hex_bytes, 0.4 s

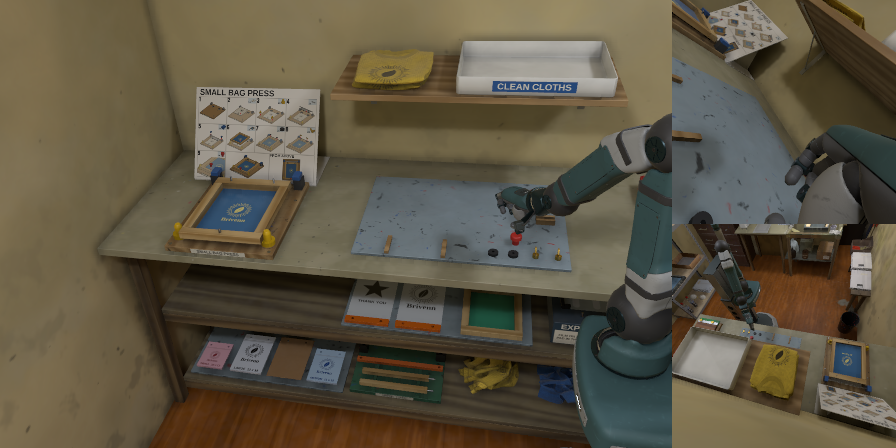R 362 888 1248, -4 95 31, -34 -31 89, 20, tips 17 23 106, 17 71 108, 6 44 74. Base. Camera 1004, -4 57 82, 100 7 0

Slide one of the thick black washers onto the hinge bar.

800800800800800800CC480080080080080080080080080078C800800
